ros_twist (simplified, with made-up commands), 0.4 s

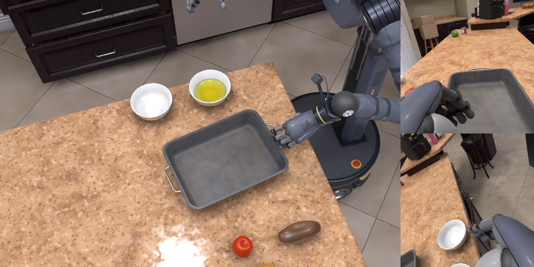R 542 -52 305, 24 81 -53, 88 -41 -23, 96, tips 15 -12 123, 21 106 124, 4 106 125, -13 107 122, -28 104 102. L 423 394 174, 38 -41 -83, -87 -45 -17, 27, tips 15 -26 124, 21 -67 125, 4 -68 125, -12 -68 122, -28 -70 109. Camera 780 1188 1551, -7 -52 -85, -97 23 -6

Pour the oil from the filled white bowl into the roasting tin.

right_twist: {linear: {x: 0.000, y: 0.000, z: 0.000}, angular: {x: 0.00, y: 0.00, z: 0.00}}
right_gripper: {position: 0.096}
right_thumb: {thumb_x: 0.000, thumb_y: 0.000, thumb_z: 0.000}
right_index: {index_x: 0.000, index_y: 0.000, index_z: 0.000}
right_middle: {middle_x: 0.000, middle_y: 0.000, middle_z: 0.000}
right_ring: {ring_x: 0.000, ring_y: 0.000, ring_z: 0.000}
right_little: {little_x: 0.000, little_y: 0.000, little_z: 0.000}
left_twist: {linear: {x: 0.088, y: -0.182, z: -0.099}, angular: {x: 0.59, y: -0.27, z: -0.67}}
left_gripper: {position: 0.025}
left_thumb: {thumb_x: 0.000, thumb_y: 0.002, thumb_z: 0.002}
left_index: {index_x: 0.000, index_y: -0.006, index_z: 0.002}
left_middle: {middle_x: 0.000, middle_y: 0.002, middle_z: 0.000}
left_ring: {ring_x: 0.000, ring_y: 0.000, ring_z: 0.000}
left_little: {little_x: 0.000, little_y: 0.000, little_z: 0.000}
